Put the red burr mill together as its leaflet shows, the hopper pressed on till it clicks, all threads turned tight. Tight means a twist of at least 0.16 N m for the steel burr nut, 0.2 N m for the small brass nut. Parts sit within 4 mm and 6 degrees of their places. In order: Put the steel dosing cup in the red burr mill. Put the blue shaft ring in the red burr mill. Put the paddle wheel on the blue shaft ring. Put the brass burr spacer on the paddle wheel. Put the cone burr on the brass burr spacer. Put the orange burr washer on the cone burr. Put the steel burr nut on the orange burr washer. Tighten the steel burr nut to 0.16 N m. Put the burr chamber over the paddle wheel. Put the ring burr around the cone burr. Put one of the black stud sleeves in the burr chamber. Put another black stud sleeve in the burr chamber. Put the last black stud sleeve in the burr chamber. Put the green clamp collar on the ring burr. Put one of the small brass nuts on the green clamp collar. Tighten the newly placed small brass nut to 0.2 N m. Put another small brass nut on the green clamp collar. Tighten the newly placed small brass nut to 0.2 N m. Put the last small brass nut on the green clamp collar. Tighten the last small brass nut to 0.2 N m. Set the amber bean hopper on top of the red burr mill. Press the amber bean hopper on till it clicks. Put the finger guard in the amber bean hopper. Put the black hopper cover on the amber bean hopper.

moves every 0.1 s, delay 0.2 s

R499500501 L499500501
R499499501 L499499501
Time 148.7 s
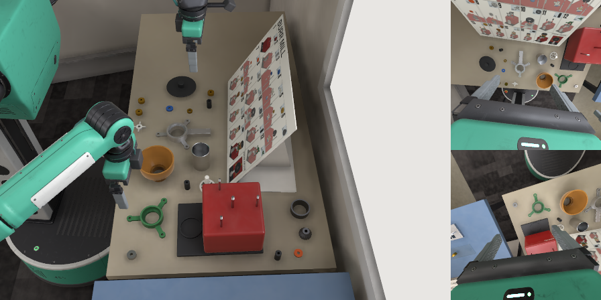C553 R441712387500600501506499600110e373670323 L478691478501600500494500400110e447651565

R499494501e502493501 L499495501e500494498
R499488501e502487501 L499489501e500488499
R499483501e502482501 L498483501e500482499
R498479501e502480501 L498479502e500480498
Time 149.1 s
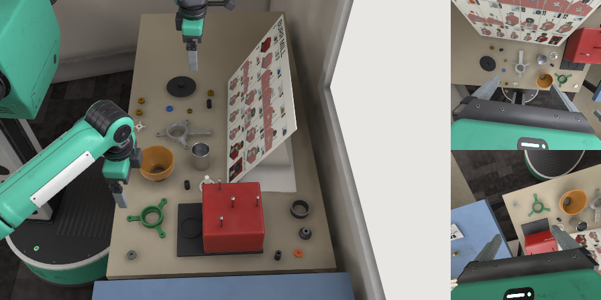C553 R441709387500600501506499600110e373668323 L478688478500600500494500400110e447648565

R499477501e503480501 L499477502e500480498
R499479501e503480501 L499479501e500480498
R499481502e503480501 L499481501e501481498
R499481501e502479501 L499482501e501480498
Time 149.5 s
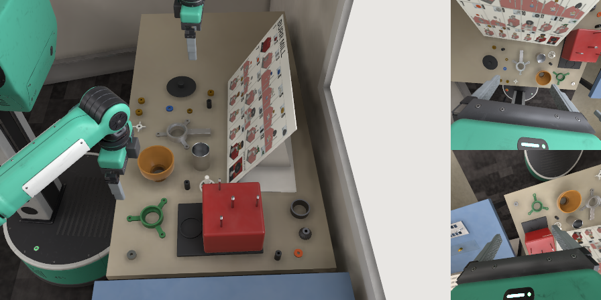C553 R441699387500600501506499600110e373659324 L477678478500600500494500400110e447640565

R499480501e502478501 L499481501e500479498
R499481501e502480501 L499481501e500480498
R499481502e503481501 L499481501e500481498
R499481501e503480501 L499481501e500481499
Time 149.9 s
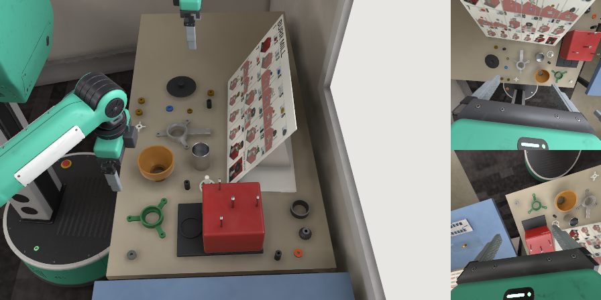C553 R441690387500600501506499600110e373650324 L478670478500600500494500400110e447631565

R499482501e502480501 L499482502e501481499
R499480501e502479501 L498481502e501480499
R499479501e502478501 L498480501e500479498
R499480501e502479501 L499480501e500480498
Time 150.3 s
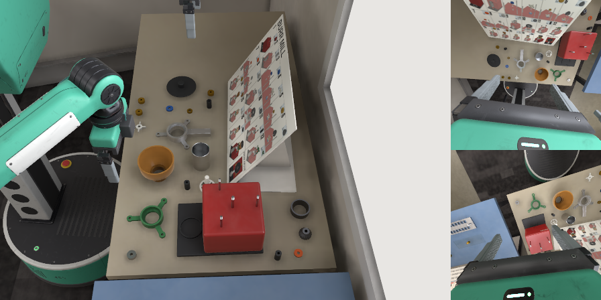C553 R441682387500600501506499600110e373642324 L478661478500600500494500400110e447622565

R499482502e502481501 L499482501e501481498
R499481502e502479501 L499481501e501480499
R499480501e502477501 L499480502e500479499
R498481501e502479501 L498481502e500480499
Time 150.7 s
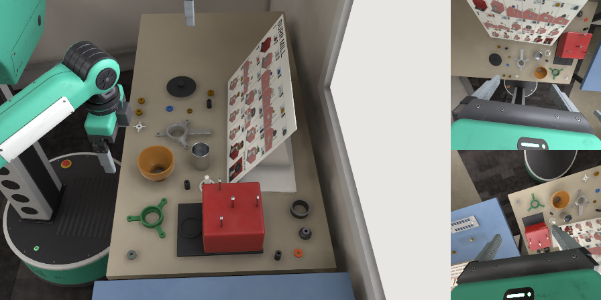C553 R441673387500600501506499600110e373633324 L478652477500600500494500400110e447613565

R498483501e502480500 L498483501e501481499
R499489501e502484500 L499489501e501485499
Re503492501
hold
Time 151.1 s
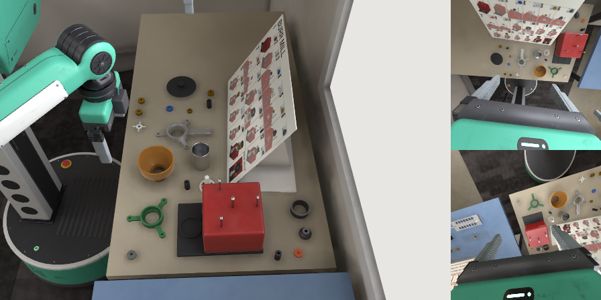C553 R441666387500600501506499600110e373625323 L477645478501600500494500400110e447605565

hold
hold
R498499502
hold
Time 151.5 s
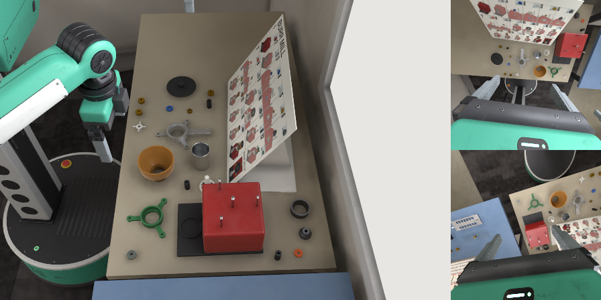C553 R441666387500600501506499600110e373625323 L478645478500600500494500400110e447605565

B504497501
B513489504
B524480508
B533473510
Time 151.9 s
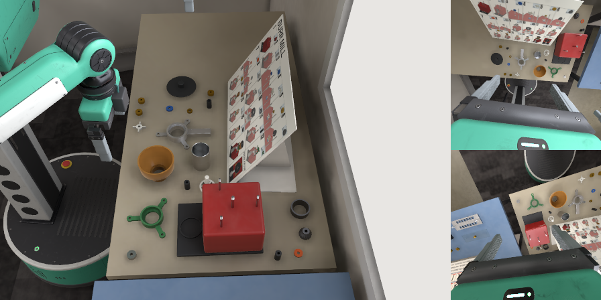C553 R442665387500600500505500600110e376625321 L479644477501600500494500400110e449605563

B540467512
B545464514
B548462515
L496498503 B547462514
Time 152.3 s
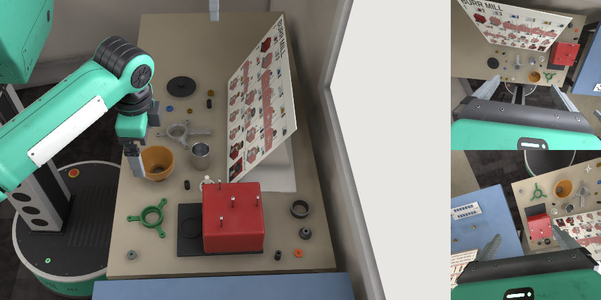C553 R464666375500600501502499600110e399625309 L497646467500600501498501400110e462605553

B544464514
B539469512
B530476509
B521483507
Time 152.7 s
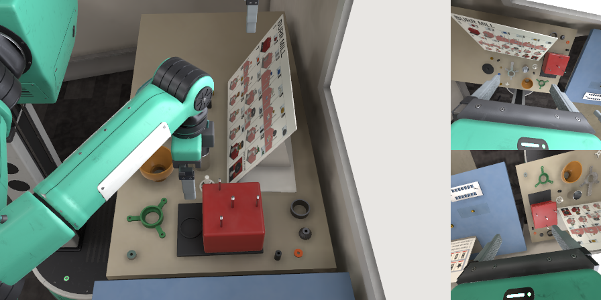C553 R486666364500600501498499600110e423625295 L515645457500600501502501400110e477605542

B510492504
hold
hold
hold
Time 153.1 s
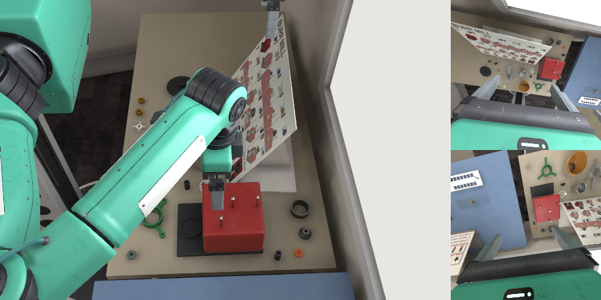C553 R492666361500600501496499600110e431624291 L521645455500600500504500400110e482605540

hold
hold
hold
hold
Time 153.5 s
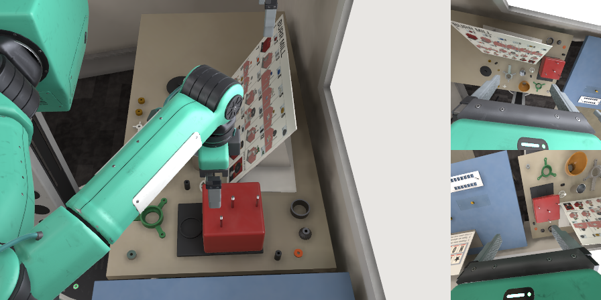C553 R492666361500600501496499600110e431625291 L521645455500600501504500400110e482605539

hold
hold
R497511514
R496522528
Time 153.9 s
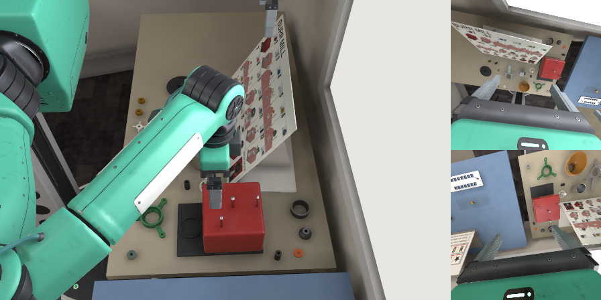C553 R492666362500600501496499600110e431625291 L520645455500600500504500400110e482605539

R495528539
R493530544500500500464
R492531545e535499519
R492531544
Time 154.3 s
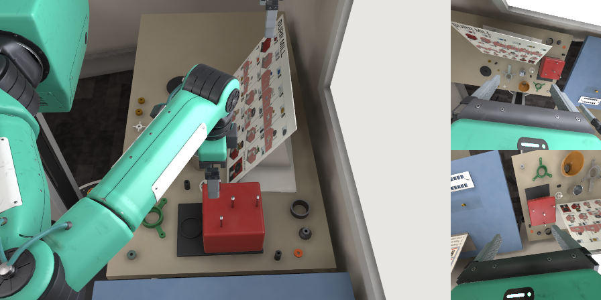C553 R490677376499600500496500600106e442625296 L521645455500600500504500400110e482605539

R492530544
R492531545
R493531544
R493532545
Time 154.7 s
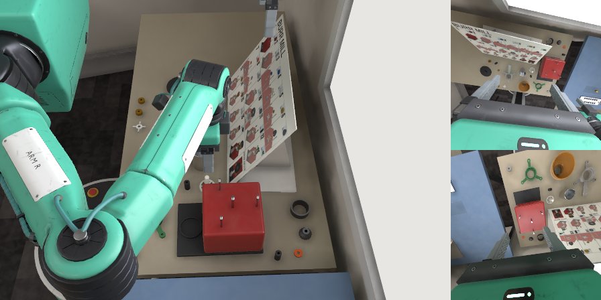C553 R487690395499600500497500600074e458627307 L520645455500600500504500400110e482605539

R493532545e537513537
R493532544e535513540
R493533543e531515540
R493534543
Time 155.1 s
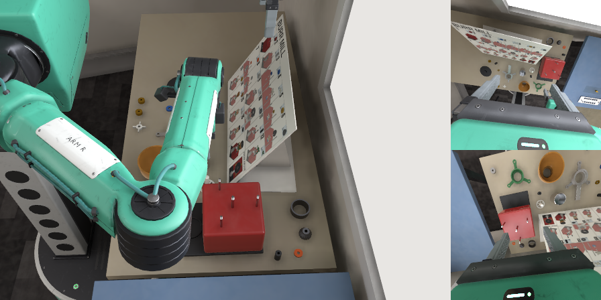C553 R484704414499600500497500600074e474633323 L520645455500600500504500400110e482605539

R493535542
R493535540
R493537539
R494538537
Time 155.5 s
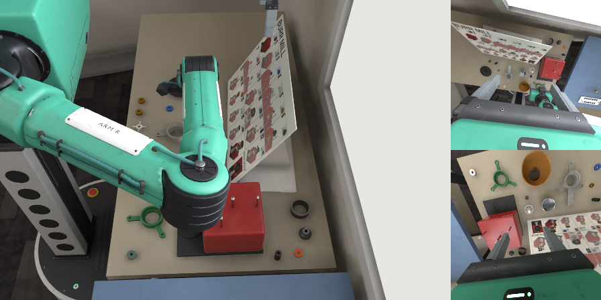C553 R482719432499600500497500600074e486643342 L520645455500600500504500400110e482605539

R494541535
R494543532500500499500
R495545527
R496547522
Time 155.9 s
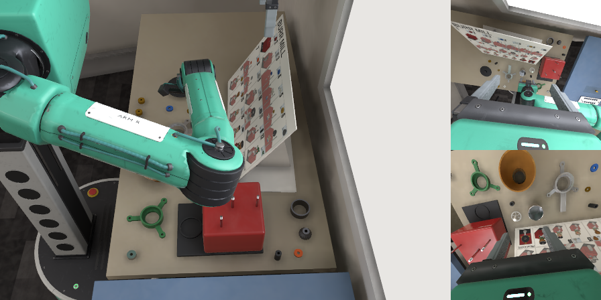C553 R479737448499600500497500600074e490656360 L520645455500600500504500400110e482605539

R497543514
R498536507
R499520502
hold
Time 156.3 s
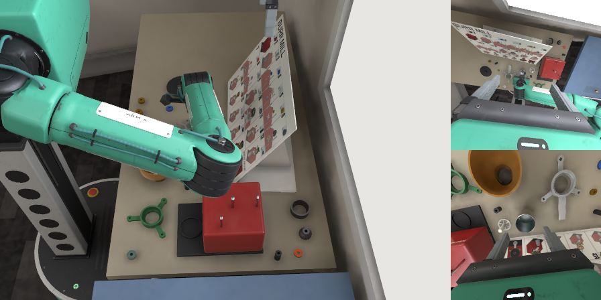C553 R478755455500600500497500600074e488668369 L520645455500600500504500400110e482605539

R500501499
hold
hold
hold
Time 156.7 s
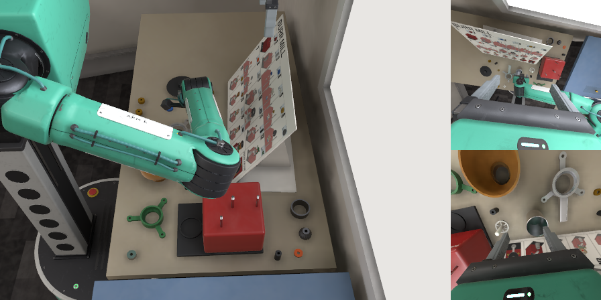C553 R478757455500600500497500600074e488669369 L520645455500600500504500400110e482605539

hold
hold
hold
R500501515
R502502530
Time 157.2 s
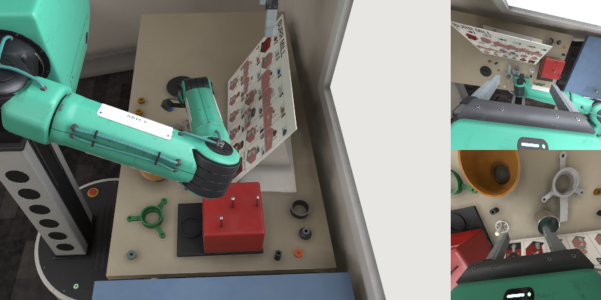C553 R478757455500600500497500600074e488669369 L520645455500600500504500400110e482605539

R502502534
R502502530
R501502518
hold
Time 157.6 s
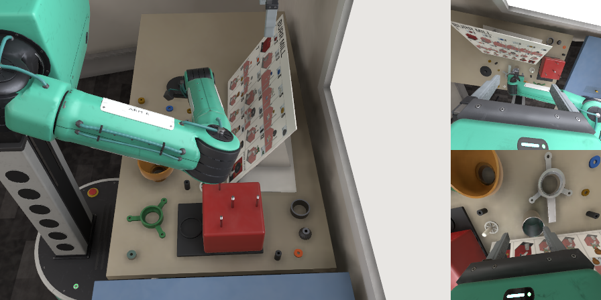C553 R479757468500600500497500600074e488671381 L520645456500600500504500400110e482605539

hold
hold
R499510500
R499520500
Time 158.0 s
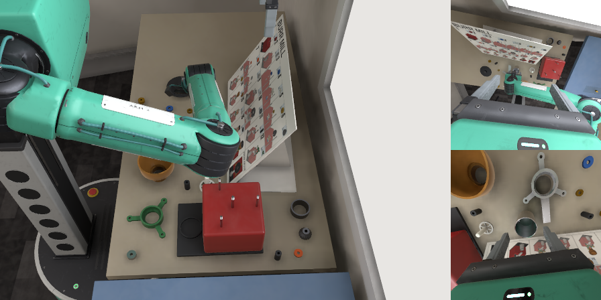C553 R480758469500600500497500600074e488671383 L520645455500600500504500400110e482605539

R499527500
R499528499
R499522499
R499513499
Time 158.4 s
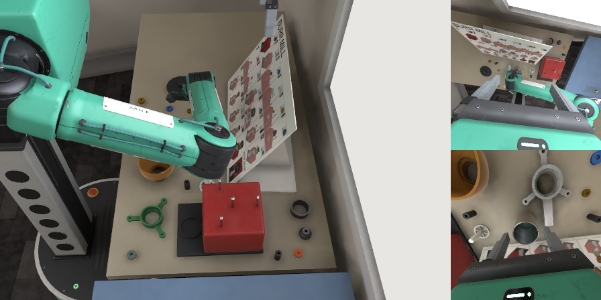C553 R480768469500600500497500600074e486677384 L520645455500600500504500400110e482605539

R499506500
hold
hold
hold
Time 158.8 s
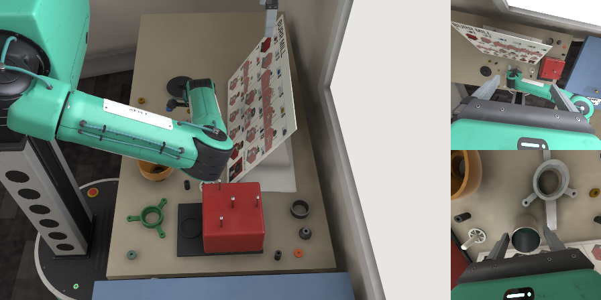C553 R480771469500600500497500600074e485679385 L520645455500600500504500400110e482605539

R499501499500500500472
hold
hold
hold
R499492500 L494507504
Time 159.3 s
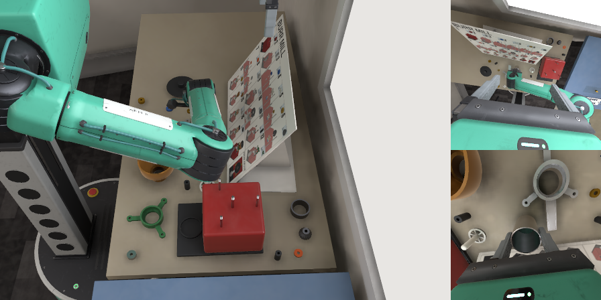C553 R480771469500600500497500600057e485679385 L520645455500600500504500400110e482605539

R499478500 L487519512
R497468493 L480530520
R491465481 L476537526
R486471468500499500500 L474538527500500500460
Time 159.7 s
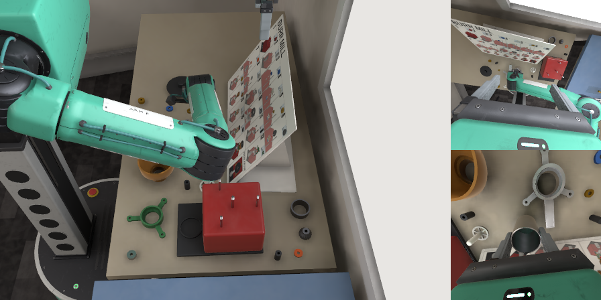C553 R479763468500600500497500600057e487674382 L516652460501600500504500400110e481609546

R484479455 L473539526500500500460
R485488448 L473538526500500501460e487516531
R487495445 L473539526500500501460
R489500445 L473538527500500500476
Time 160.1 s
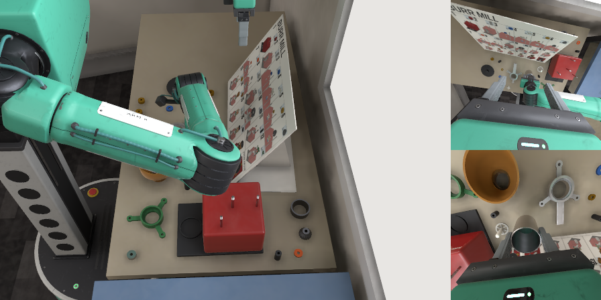C553 R473753450500600500496500600057e488667364 L505669472501600500504500400066e475617560

R490504445500499500500 L473538527
R493507444 L472538528
R494510445 L472537527
R494512449 L472538528
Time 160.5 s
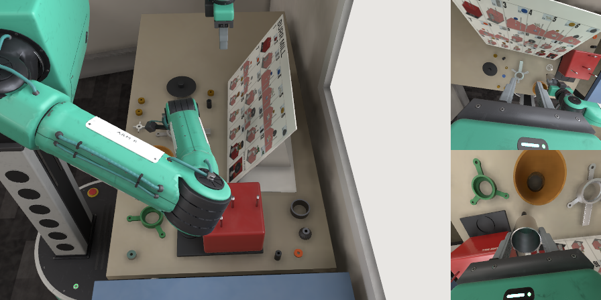C553 R470754426500600501495499600057e481663341 L493686484501600500504500400042e467626573

R494513460e483492470 L473537527e478515524
R495511474e489494482 L473538527
R498506489 L473538527
L473538527
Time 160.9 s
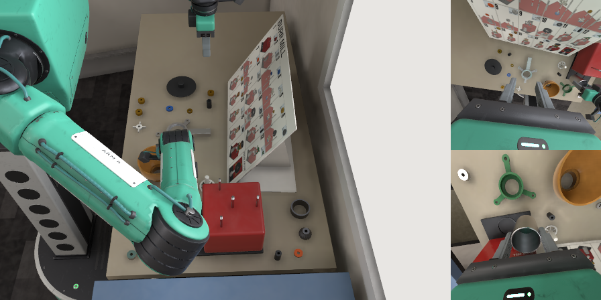C553 R468759409500600501495499600057e473661327 L482702496501600500504500400042e457634585

R500500500 L473539527
L473539526
L473540525
R499501500 L474540524
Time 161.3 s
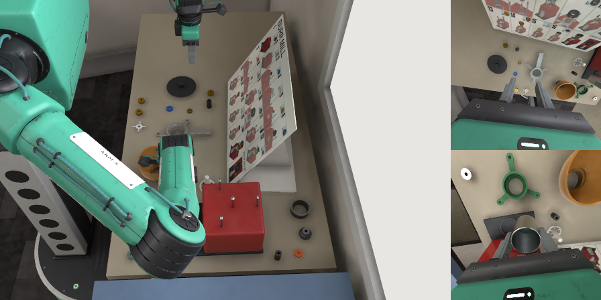C553 R468759408500600500495500600057e472661326 L470720508500600500503500400042e444642594

L475541523
L475543523e477508511
L476544522e479509509
L478544519e482511507
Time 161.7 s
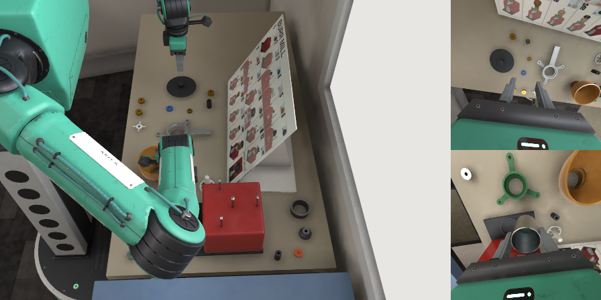C553 R468759408500600500495500600057e472661326 L459738518500600500503500400042e432648600

L480546518e487512504
L482548516e494515499
L485551513e499518497
L490546508499500500500e504517494
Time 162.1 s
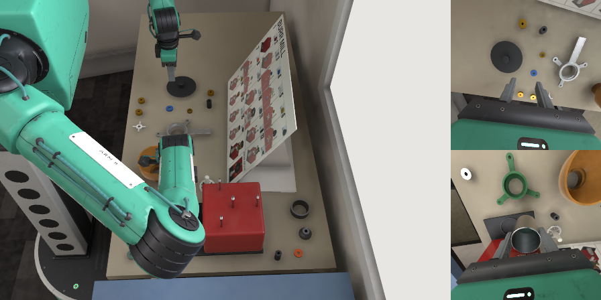C553 R468760408500600500495500600057e473661326 L451758527500600500503500400042e427654601

L493541505
L496529502
L498513500
hold
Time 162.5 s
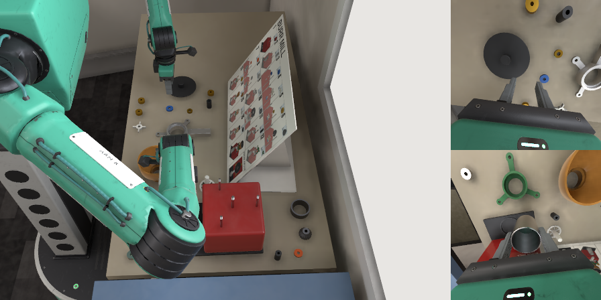C553 R468759408500600500495500600057e473661326 L448775529500600500503500400042e429661598

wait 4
L499501499
hold
hold
hold
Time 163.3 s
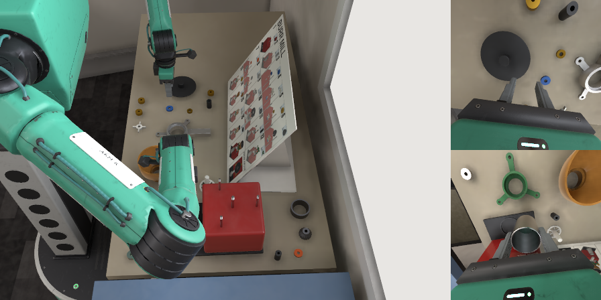C553 R468759408500600500495500600057e473661326 L448776529500600500503500400042e429662598

R501503493
R503506486
R504507483
R504506484
R504506484
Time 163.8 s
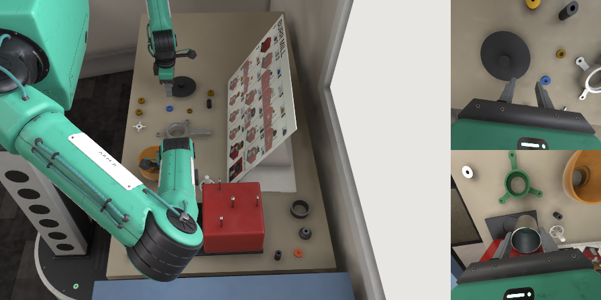C553 R469761404500600500495500600057e470660323 L448776529500600500503500400042e429662598

R504506484499500500500
R504506485
R504507486
R502508490
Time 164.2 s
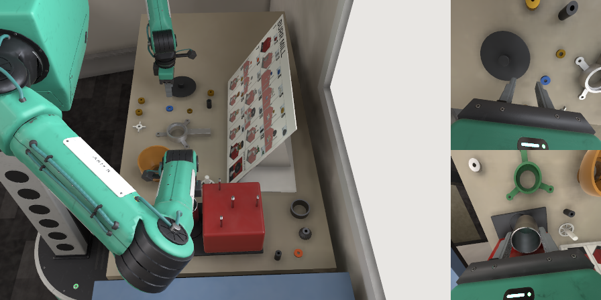C553 R471763398500600500495500600057e467659319 L448776529500600500503500400042e429662598

R499510496
R499510500
R499509500
R499506500
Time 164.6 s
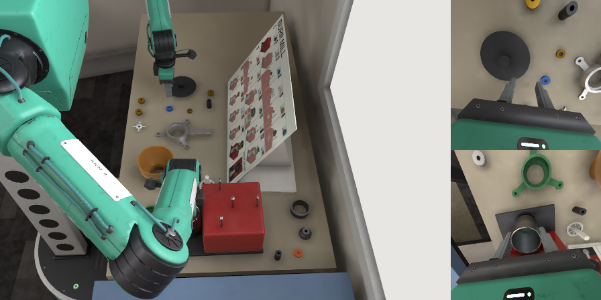C553 R472767394500600500495500600057e466660319 L448776529500600500503500400042e429662598

hold
hold
R499501500
hold
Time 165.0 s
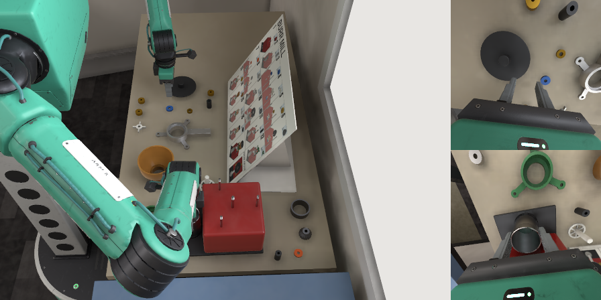C553 R472769395500600500495500600057e466661319 L448776529500600500503500400042e429662598

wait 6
R499501500500500500512
hold
hold
hold
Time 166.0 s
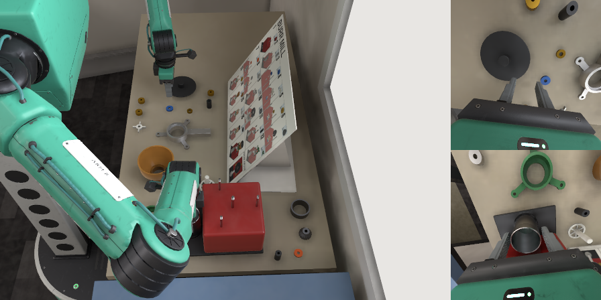C553 R472769395500600500495500600069e466661319 L448776529500600500503500400042e429662598

R499496499 L499500496
R500480499 L499496484
R501466496 L499494472
R506468484 L499500469
R511475471 L499506473
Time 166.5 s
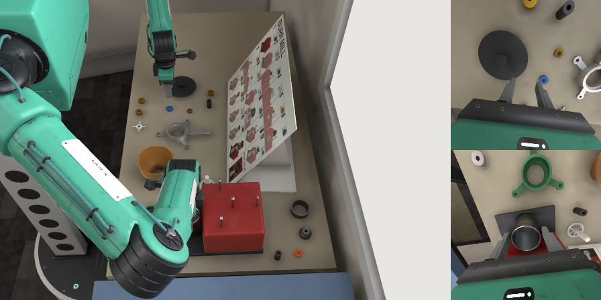C553 R473763394500600500495500600069e465656316 L448774525500600499503499400042e432664596

R514481463500501500500 L499506484
R515484460500501500471
R516486459500501500500 L499500500500500500500
R516487460500501500500e469488478
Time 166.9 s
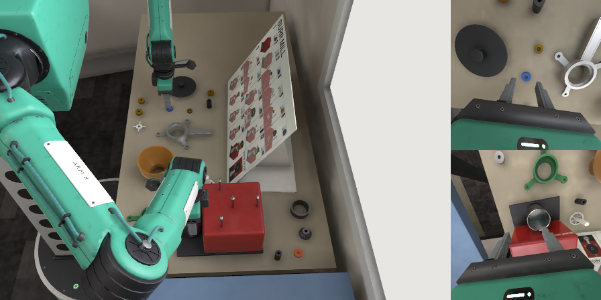C553 R478752382500600500496500600069e455646305 L448776515500600500503500400042e437669591

R516487460e470491481 L499501500
R516488461500501500500e474491485
R514490467
R510493476499501500500
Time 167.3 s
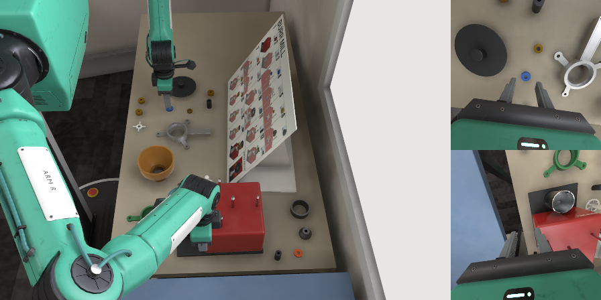C553 R485746364500600501497499600040e442642296 L448776515500600500503500400042e437669591

R504497488
hold
hold
hold
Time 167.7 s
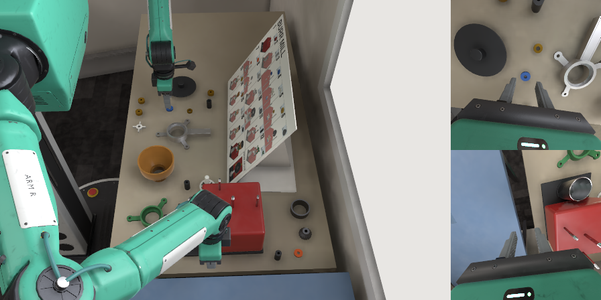C553 R489743355500600500498500600040e438640294 L448776515500600500503500400042e437669591

hold
hold
L499501501
R499501501
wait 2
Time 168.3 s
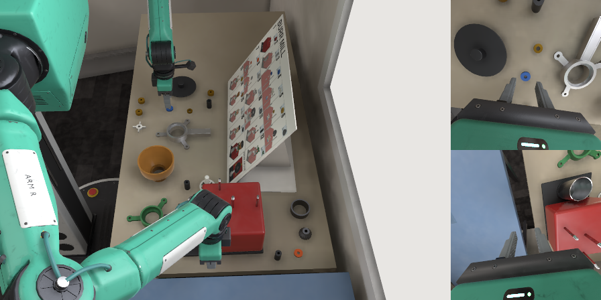C553 R489743356500600500498500600040e438640294 L448776516500600500503500400042e437669591

L499503500
L499513500
L500523501
L500523501
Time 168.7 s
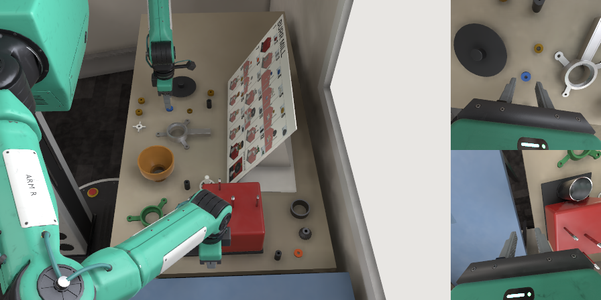C553 R489743356500600500498500600040e438640294 L448778516500600500503500400042e437670591

L500517500
L499509500
hold
hold
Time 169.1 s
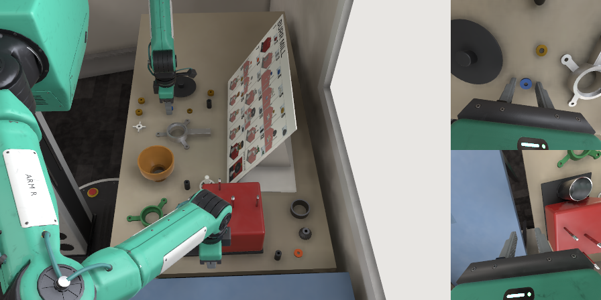C553 R489743356500600500498500600040e438640294 L448785516500600500503500400042e438674588

L499503500
L499504500
hold
hold
L499502500
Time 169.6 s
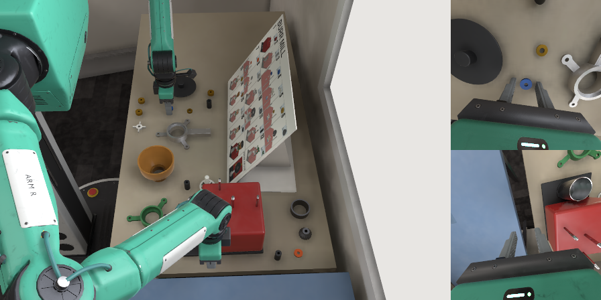C553 R489743356500600500498500600040e438640294 L448785516500600500503500400043e438674588

L499501500
L499500500
hold
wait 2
L499501501500500500472
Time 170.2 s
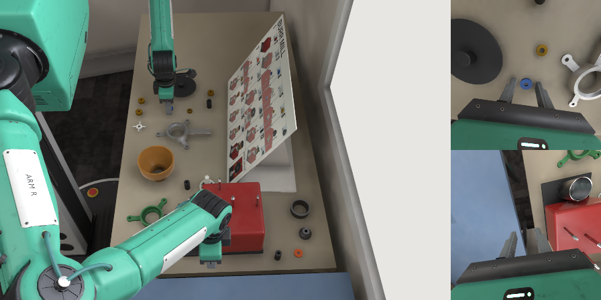C553 R489743356500600500498500600040e438640294 L448785516500600500503500400042e438674588

hold
hold
hold
L500497500
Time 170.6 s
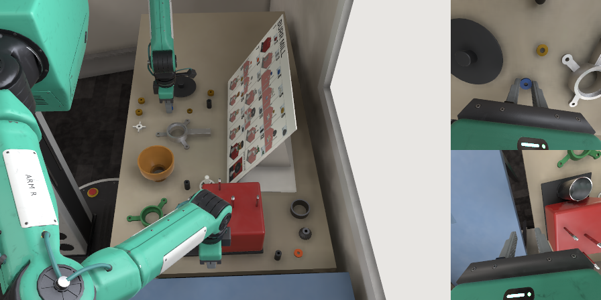C553 R489743356500600500498500600040e438640294 L448785516500600500503500400025e438674588

L500490500
L501480497e503488504
L502471492e506485504
L507465483
